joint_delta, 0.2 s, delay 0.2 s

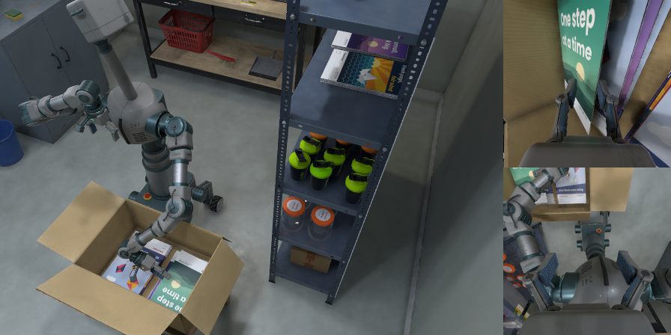R joints 132 2 -60 94 -56 115 -73, 309 57 1115, 0 0 -100, 0 -100 0, 96. L joints 70 27 -99 69 38 -102 58, 524 349 523, -1 79 -61, 2 -61 -79, 35. Torso joints 184. Base. Camera 1098 1041 2219, -60 -27 -76, -40 92 0

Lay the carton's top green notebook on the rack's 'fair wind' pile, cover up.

R500501500501500500500500 L537558511590502435488499 B500500500
